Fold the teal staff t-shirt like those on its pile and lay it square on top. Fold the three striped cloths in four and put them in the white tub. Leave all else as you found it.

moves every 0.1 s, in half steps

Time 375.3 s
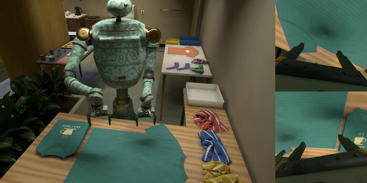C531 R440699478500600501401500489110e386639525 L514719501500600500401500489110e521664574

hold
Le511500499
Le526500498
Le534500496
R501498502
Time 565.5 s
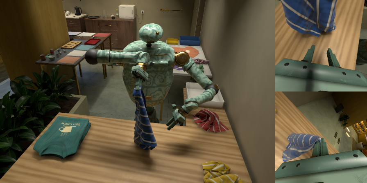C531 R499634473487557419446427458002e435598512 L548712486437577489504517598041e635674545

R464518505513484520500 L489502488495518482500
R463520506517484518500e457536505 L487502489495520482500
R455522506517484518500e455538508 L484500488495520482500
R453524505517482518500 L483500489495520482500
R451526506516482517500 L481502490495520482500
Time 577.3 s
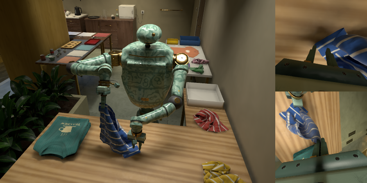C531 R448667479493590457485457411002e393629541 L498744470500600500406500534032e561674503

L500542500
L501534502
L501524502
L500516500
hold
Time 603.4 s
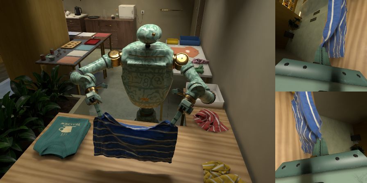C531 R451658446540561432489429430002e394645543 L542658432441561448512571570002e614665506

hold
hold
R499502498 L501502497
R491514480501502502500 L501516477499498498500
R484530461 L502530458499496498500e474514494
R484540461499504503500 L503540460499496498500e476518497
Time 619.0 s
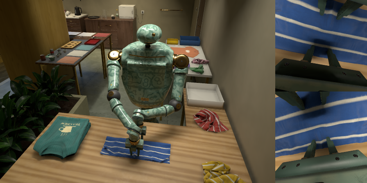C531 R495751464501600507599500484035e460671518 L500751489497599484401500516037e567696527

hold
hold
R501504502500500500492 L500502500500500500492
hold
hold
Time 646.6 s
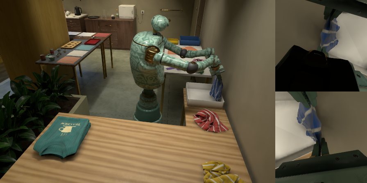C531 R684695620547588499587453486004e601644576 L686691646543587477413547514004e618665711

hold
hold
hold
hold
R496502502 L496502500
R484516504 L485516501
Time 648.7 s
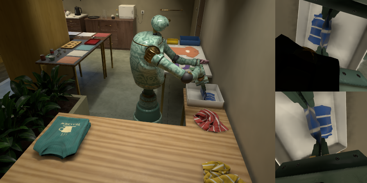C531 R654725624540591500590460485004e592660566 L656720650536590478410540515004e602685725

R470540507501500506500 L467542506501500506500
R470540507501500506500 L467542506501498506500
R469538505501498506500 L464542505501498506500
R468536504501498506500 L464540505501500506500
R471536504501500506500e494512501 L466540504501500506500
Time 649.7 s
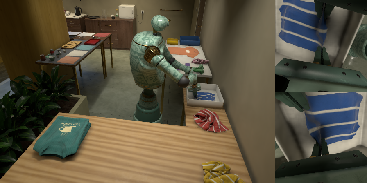C531 R638744627529596503595472485004e587669567 L637743653525595480405528515004e591693729

R481516503500500504500 L478524505
R494504501
hold
hold
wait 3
R501498497
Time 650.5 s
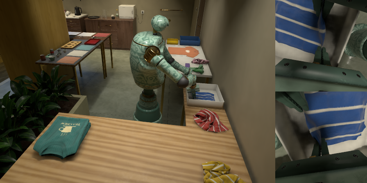C531 R636747628527596503595474485004e586671567 L635746654522595480405526516004e590694730

hold
R500498500
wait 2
R496498500500500500509 L496500500500500500510
R494498501500500500524 L494500501502500499522
R489496501 L492496502
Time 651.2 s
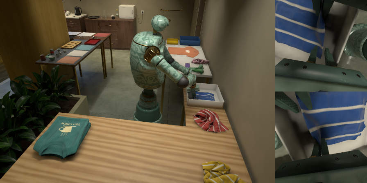C531 R635746628527596503595474485004e586670567 L634746654523595480405526516026e590694730

R488492502500500500526 L491492500500500500500
R488484502 L494486501
R485478501 L494482501
R481478503 L494482501
R479480502 L491484500
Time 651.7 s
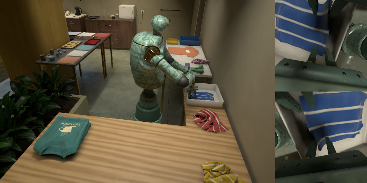C531 R632742628527596503595474485030e586669565 L632743654523595480405526516026e589694731

R480482504 L492480502
R481476503 L494472501500500500505
R486450499 L496448505
R492424493500500500504 L497424506500500500503
R500420484 L505420509
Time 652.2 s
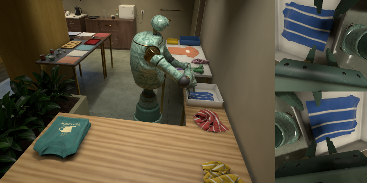C531 R627731628527596503595474485034e586664561 L631731655523595480405526516034e591692732

R509426475500500500503 L512430510500500500503e521484498
R515430469 L515436510
R515430469 L515436510500500500504
R514430470 L515438510
R512436471 L512442510
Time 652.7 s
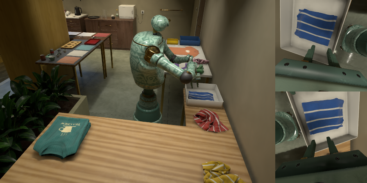C531 R631711620527596503595474485037e587653553 L634713658523595480405526516041e598686733

R508460482 L508462507
R502486495498500501503
hold
hold
hold
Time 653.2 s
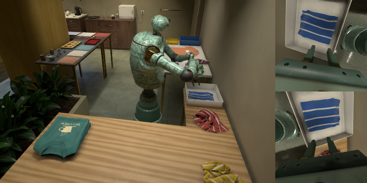C531 R632706618527596502595474485037e587649551 L636709659523595480405526516041e601684733

hold
hold
hold
R494496480504514500500
R490492460507528501500
R486492453508532498500
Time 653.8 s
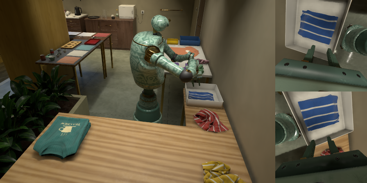C531 R631706614527596502593475474040e585648548 L636709659523595480405526516041e601684733

R487492455508532498500
R487494455506532499500
R487494455507532501500
R489494454509532500500
R489494454508532498500
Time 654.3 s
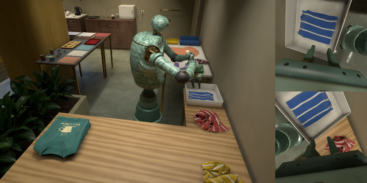C531 R628704602529596501581476446040e576646539 L636709659523595480405526516041e601684733

R489496454506530499500
R489496454506532499503
R489496454508532498500
R489496454508532498500
R488496452508532498500
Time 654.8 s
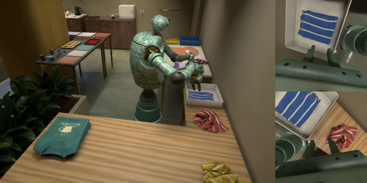C531 R625703589530595499561480423043e566645531 L636709659523595480405526516041e601684733

R491498453508530498500
R491498453508530498500
R489500454508532498500
R489500454508532498500
R491498453508530498500
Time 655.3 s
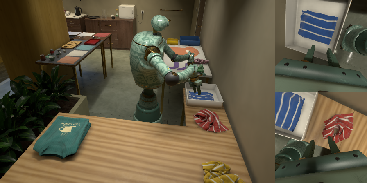C531 R622703576531595497535485407043e555643526 L636709659523595480405526516041e601684733

R492498452510530497500
R491500453510532497503
R491502453507532496500
R492502452507532496500
R493502454510530497500
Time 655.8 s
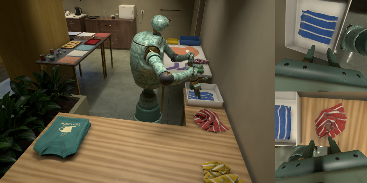C531 R620703563533594495506492400046e545640522 L636709659523595480405526516041e601684733

R493502456510528497500
R494500472505518497500
hold
hold
hold
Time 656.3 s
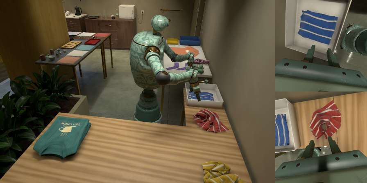C531 R619703557534594495492497400046e541639521 L636709659523595480405526516041e601684733

hold
hold
hold
R499500503
hold
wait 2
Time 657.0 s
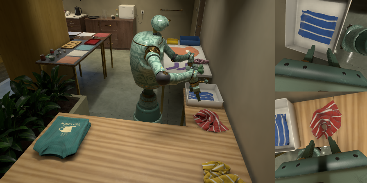C531 R619703557534594494492497400046e541639521 L636709659523595480405526516041e601684733

B501498497
B503494489
B507488478
R500502496 B510481466
B513474456
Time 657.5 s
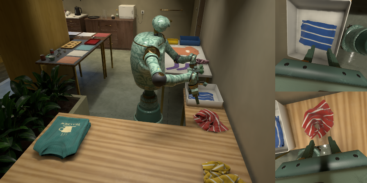C531 R613703544533594492484497401046e534639515 L637709644521595478406526523041e607684723

B516468447
B518463438
B519460431
B521456425
B522454422
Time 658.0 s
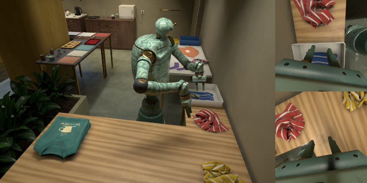C531 R586703503530594484460497408046e504639496 L635709593515595474415526546041e625684680

B522454421
B521455423
B521455424
B520457428
B518462435
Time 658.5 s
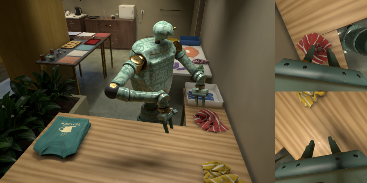C531 R545704466525594476436497423046e464639483 L617709539507595471431526568041e632684625

B516467443
B514472451
B511478462
B509484473
B505491484
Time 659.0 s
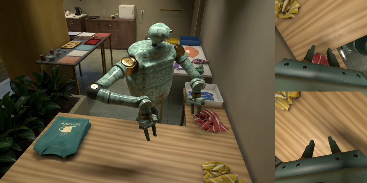C531 R519704452521594473425497433046e439639481 L602709514503595470442526577041e629684593

hold
hold
hold
hold
hold
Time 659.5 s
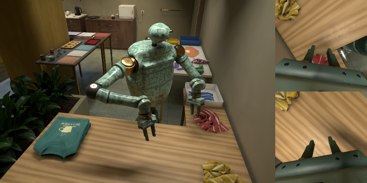C531 R519704453521594472425497434046e438639481 L601709514503595470442526577041e628684591

R518504520503504496500 L512500501502500499500
R535508540502506492500 L527500504502498499500
R543510547502506492500 L535500502502498499500
R543510547504508491500 L532500501502498499500
R542510545504508491500 L530500502504498498500
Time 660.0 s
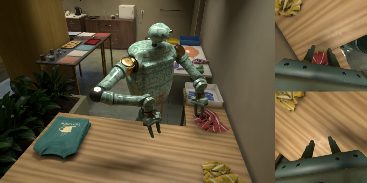C531 R528706463525593474421504439046e442643478 L608709514504596472442525577041e630683593

R540510545504506491500 L529500503
R541510546504506491500 L529500503502498499500
R542508545504508491500 L530502502504498498500
R539510543504508491500 L530502502
R539510543504508491500 L529500503502498499500
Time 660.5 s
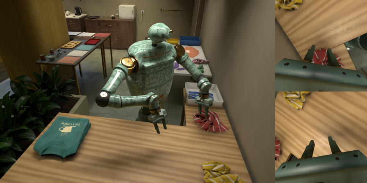C531 R539709475531592475418513445046e451649476 L617710514505597474441524577041e633681594

R539510543504506491500 L527500504502498499500
R538510541505506493500 L527502504504498498500
R536510542505508493500 L527502504
R536510542504508491500e538522495 L524502503504498498500e501500502
R536510542504506491500 L524502503
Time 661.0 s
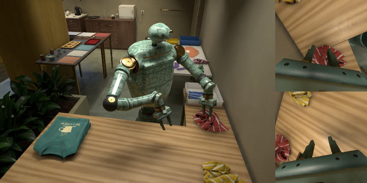C531 R550712486536590476415521451046e461656474 L624710515507597477440522577041e635679595

R539510543504506491500 L525504505502498499503
R550516555508510489500 L533506507504498498500
R562520569510512485500 L540508508505496497500
R566522576509514484500 L545508508505496497500
R566522576511514483500 L543508509505496497500
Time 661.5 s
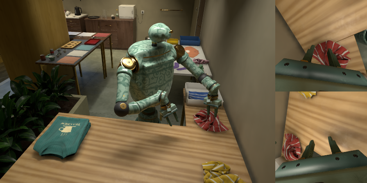C531 R565717502544587479414534462046e476668477 L634712517509598481438520576044e636678596

R562522573511514483500e559552534 L540508511505496497500
R561524572511512483500e556548538 L537510510505496497500
R557524569511512483500e549548542 L533512512505498497500
R555524566512512484500 L532512513505498497500
R553522565512512484500 L533512514505496497500
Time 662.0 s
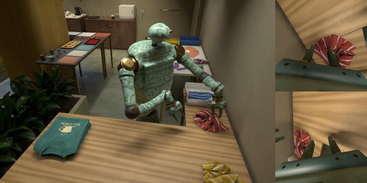C531 R581724521554582482417550477046e491681488 L644715520512598487436518575044e638677598

R553522565514512484500 L530512514505496497500
R551524561514512484500 L525514514505496497500
R548526560514512484500e519546569 L524516515505496497500
R545526558514512484500e508552582 L522518516505496497500
R543524554514512484497e501550588 L518518517505496497503
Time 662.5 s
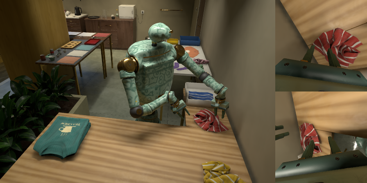C531 R595731537564576485423564495046e498694506 L651720523514599492434515573044e639676599

R542526553515510485500e500544589 L517518518505498497500
R539526552515510485500e501532579 L517518518505498497500
R536526551515510485500e501524574 L515520519505496497500
R533524544513510486500e502516563 L509520518505496497500
R519516526509506491500 L504512512
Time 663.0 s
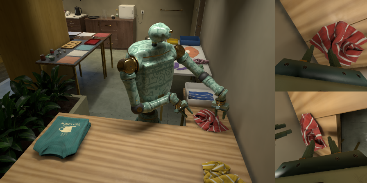C531 R605738551571569488432572511043e499702527 L654725528517599497432513572047e638677601

hold
hold
hold
R500500500
hold
R502506499499500498497 L506502499503504496500
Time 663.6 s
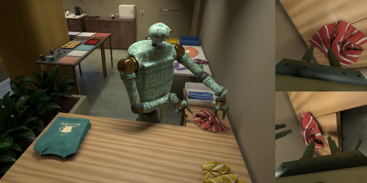C531 R605738551572568488433573511043e499702528 L654725528517599498432513572047e638677602

R504518500498500496500e494506519 L518504500507514492500
R509524500499500494496e493508524 L525510500510520490500
R512522501 L527514499512522489500
R514520497500500496497 L527520499511522487497
R516516496500500496500 L529524498511522487500
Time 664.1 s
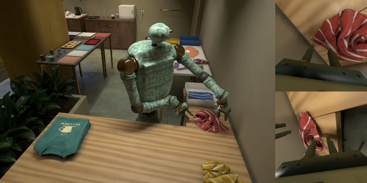C531 R608743550575565488436576511035e499703532 L661729528526597503447512584045e638677599

R518512500 L529526498512520489500
R521508498499500498500 L529530498513520491500
R525506496 L530538497514520492500
R525502496 L530546497517520493500
R526500498 L522552499515516494500
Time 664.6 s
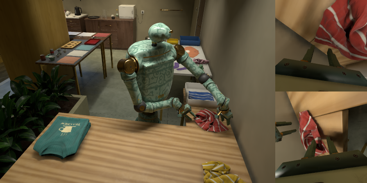C531 R614746550576564488437577511035e505702533 L669739527535593510464503593044e636677592

R525500496 L511560499507512496500
R524500498e528488494 L503554501503506496500
R524498498e531486490 L499536503
R520498499e523490492 L498518501500500500500
hold
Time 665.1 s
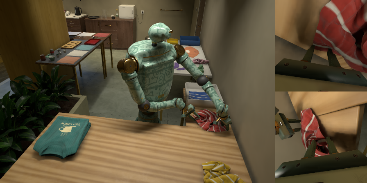C531 R620746549576564487437577511035e512699532 L671750527538592512470500595043e632678588

L498504501500500500497
hold
hold
hold
hold
R504500498500500500493 L497504504501500502493
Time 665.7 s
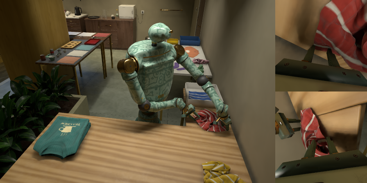C531 R621746549576564488437577511035e512699531 L671750527538592512470500595041e632678588

R506502499500500500486 L498504508501500502490
R509502500 L497504511501500502493
R507502501500500500490e511492492 L495504512500500500490
R504502500500500500490 L495504512
R502502499500500500494 L497504511501498502492
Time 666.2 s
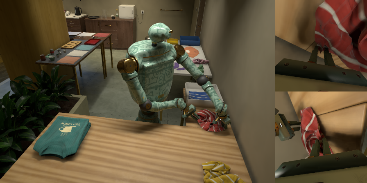C531 R622747548576564487437577511011e514698531 L670750529538592512470500595021e633679590

R500500500500500500494 L497504511
L497504511501500502494
R500500500 L496504514500500500494
L496504514500500500495
hold
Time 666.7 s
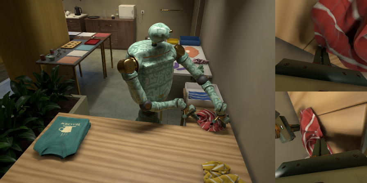C531 R622747548576564487437577511003e514698531 L669750531538592512470500595002e634680593

hold
hold
hold
hold
R498492492499492507500 L496492500499498503500
R494484485499482514500 L492480498
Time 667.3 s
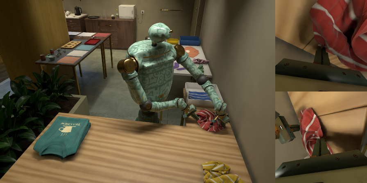C531 R622746547574567490434575508003e515697529 L669749531537592511469500595002e634680593

R490478481500478516500 L493470495496500502500
R488476482500478516500 L492466493495500503500
R487472480499478519500 L490464494495500503500
R484470479496478518500 L489464492495500503500
R482468475496478518500 L487462493494500501500
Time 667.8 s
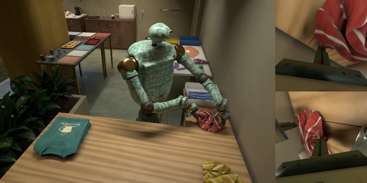C531 R618739542563578503423563491003e516691515 L666740529535593507470504595002e636678596

R481466474494478519500 L485460492494500501500
R481464474494478519500e516462453 L485460492495500503500
R480464472492476518500e516460453 L486458491493500504500
R480462470492476518500e513460457 L485456492493500504500
R478460471492476518500 L482456492492500502500
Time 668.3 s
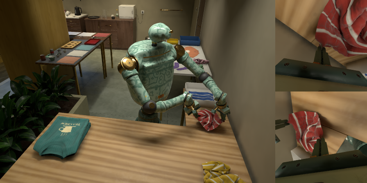C531 R613729534548587510418548470003e520682503 L662729527533594501470510595002e638677599

R475456470491476516500 L482452492490500503500
R472452465489476517500 L482448492488500504500
R470448461487474518500 L478446489488498504500
R467444459487474518500 L476444490488498504500
R463440456484472517500 L474440489487498505500
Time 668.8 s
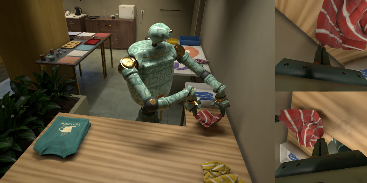C531 R605715524531594509422531446003e521670492 L656714525530595491468519593002e641674601

R461438457484472517500 L472440490487498505500
R460436455483472516500 L472438490487496505500
R460436455482474514500 L472438490486496503500
R459436454481472515500 L470438491486498503500
R459438458482472512500 L469440494486498503500
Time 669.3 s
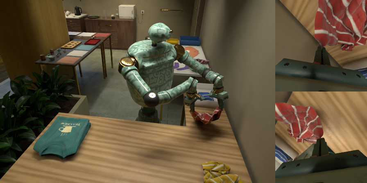C531 R594698513517598500436511424003e520654482 L648698522527594479465530589002e644669602

R459440458482472512500 L469440494486496503500e508486498
R461442457479474511500 L472442494486496503500e507486496
R460442455478474510500 L469444494486498503500e509482495
R459442456480472509500 L469444496487498500500e512478493
R458442455479472507500 L464442496487496500500e511476492
